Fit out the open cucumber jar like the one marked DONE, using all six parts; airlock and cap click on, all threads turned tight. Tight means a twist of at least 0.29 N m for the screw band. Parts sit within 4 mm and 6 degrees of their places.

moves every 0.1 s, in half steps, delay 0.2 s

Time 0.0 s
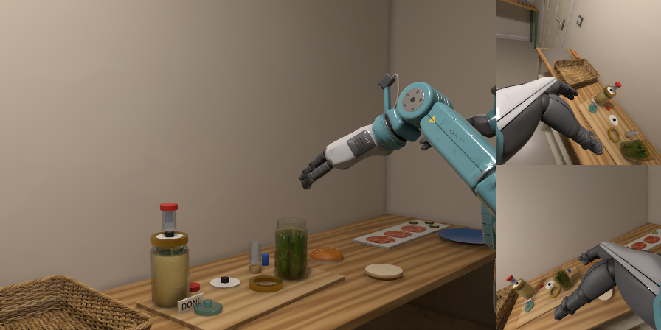C507 R620533611414544475477510597096t515488623i521606624m504606625e708531653 L537535515485548587588467533096t515512623i521394624m504394625e594547429

hold
B503501495
B510504484
B519508468
B528512454
B536514443
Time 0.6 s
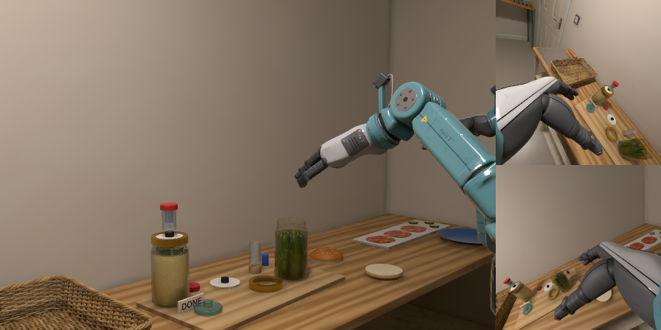C507 R620532615413544480482510598096t515488623i521606624m504606625e710531653 L533535523489548587590467529096t515512623i521394624m504394625e585547435

B540515436
B542516432
B541516433
B538514438
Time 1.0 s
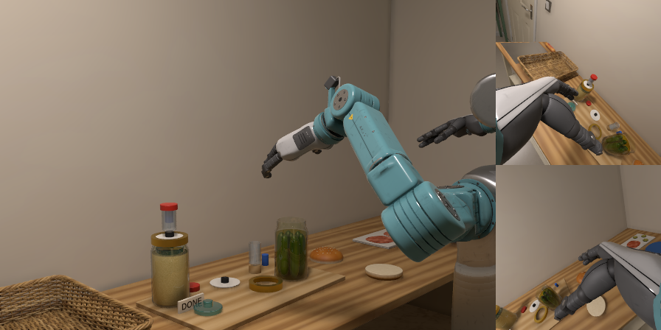C507 R621533631411544494498510599096t515488623i521606624m504606625e715531653 L520535554504548588593467514096t515512623i521394624m504394625e562547454

B533512446
B525510458
B516507473
B507503489
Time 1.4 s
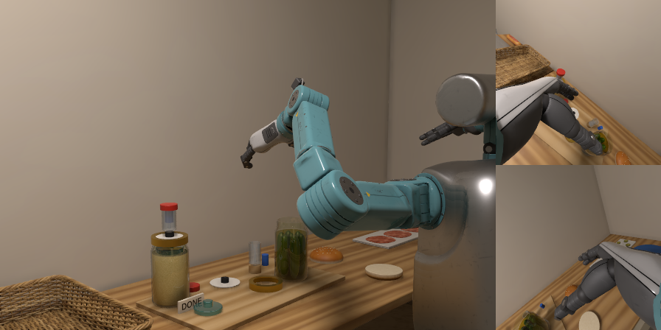C507 R626533648411544512518510598096t515488623i521606624m504606625e723531651 L512536593521548585594467495096t515512623i521394624m504394625e530547491

hold
hold
hold
hold
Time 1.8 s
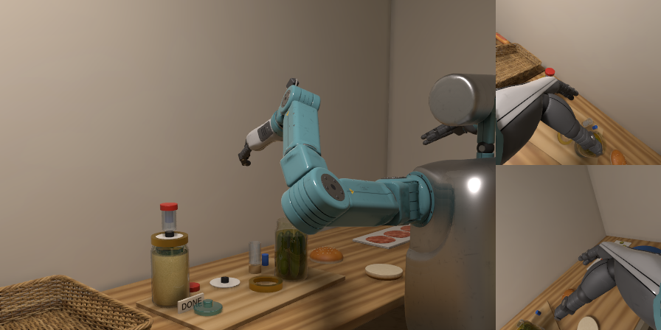C507 R627532649411544513520510598096t515488623i521606624m504606625e724531651 L512535596523548585594467493096t515512623i521394624m504394625e527547495

hold
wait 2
Li499500500m500505500
Li497500500m500529496
Li495500500m501554477
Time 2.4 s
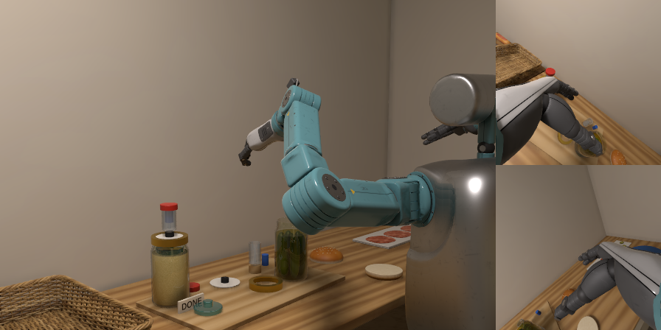C507 R627533649411544513520510598096t515488623i521606624m504606625e724531651 L512535596523548585594467493096t515512623i521394624m504394625e528547494

Li495500500m502554460
Lm502534454
Lm501512469
Lm500501488
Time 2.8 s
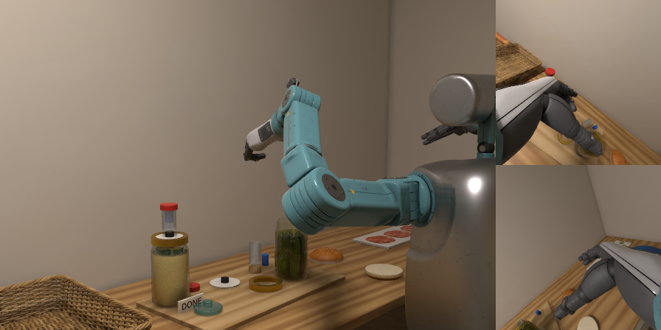C507 R627533649411544513520510598096t515488623i521606624m504606625e724531651 L512535596523548585594467493077t515512623i517395624m505444605e528547494

Lm500500496
hold
hold
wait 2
R487512504500496500500 L489514495496496500500t500499500i500505501
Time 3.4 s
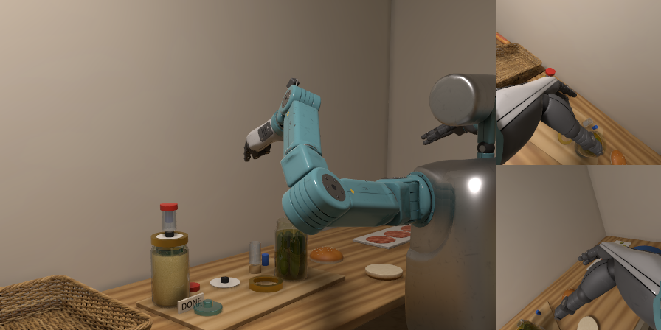C507 R627533649411544513520510598096t515488623i521606624m504606625e724531651 L512535596523548585594467493072t515512623i515395624m506456574e528547495

R471528508502494501500 L476530486491492500500t500494502i500512502
R448548514501488503500 L461552480487484500500t500489501i500517501
R433562517501482503500 L450568475482478500500t500485501i500514500
R425570520503478504500 L447576471475476501500t500488500i500511500
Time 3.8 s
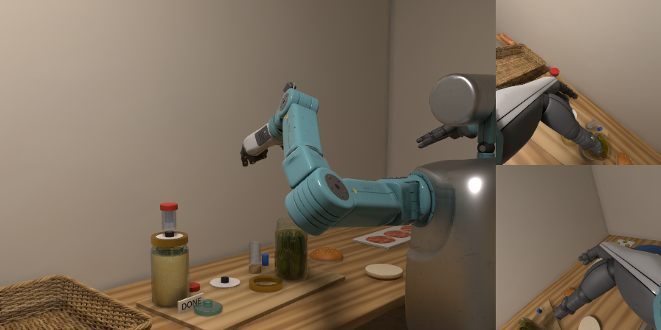C507 R622536650411544511516509598096t515488623i521606624m504606625e722532653 L508540594519551584594467498065t515509624i515403625m506456574e529547493

R425572520503478504500 L447576471473474500500t500490500i500512500
R423574519502476505500 L451576473473472500500t500489500i500506500
R421576518502474505500 L454574476473472500500t500488500i500505500e495476511
R421576518504474506500e468564515 L457574478473472500500t500490500i500504500e486478518
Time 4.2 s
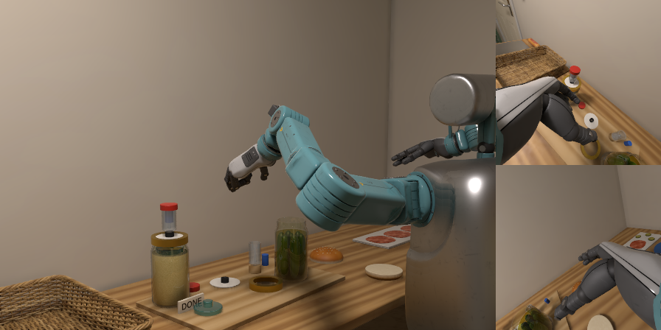C507 R607551654409542497501508600096t515488623i521606624m504606625e714544659 L497556588505565576593468521042t515494625i515419625m506456574e533545491

R421574518504474506500 L458574481475472501500t500492500i500512499m500500499e479476523
R422574517502472505500 L460574482475472501500t500502500i500502500m500501500e474478529
R423576515502472505500 L463576481473472500500t500499500e465482538
R421576514504474506500 L465580485473472500500i500496501
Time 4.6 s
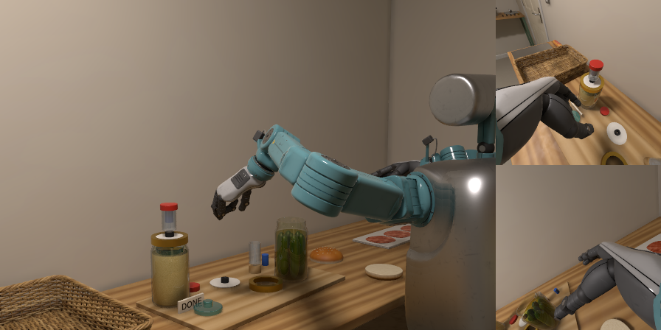C507 R590566657410539480481506598096t515488623i521606624m504606625e707557663 L487572583491578562586474544026t515483625i515427625m506456574e531540494

R422574512504474504500 L467582485472472502500
R422576508503476504500 L469588486474472503500
R423576506503478504500e437558492 L471592490475472501500
R423576501502478505500e434566484 L475598492476474499500
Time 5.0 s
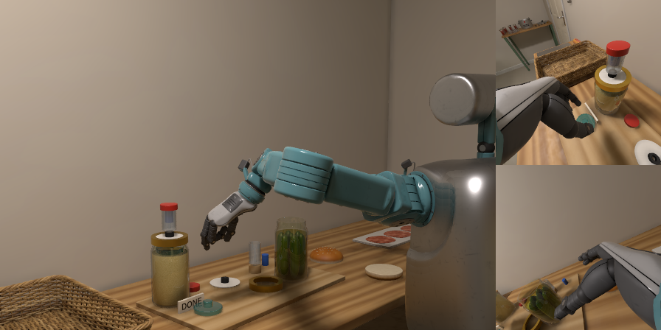C507 R574582658414536463462503592096t515488623i521606624m504606625e697568663 L479590579480588543575485565027t515483625i515424626m506457574e523537502

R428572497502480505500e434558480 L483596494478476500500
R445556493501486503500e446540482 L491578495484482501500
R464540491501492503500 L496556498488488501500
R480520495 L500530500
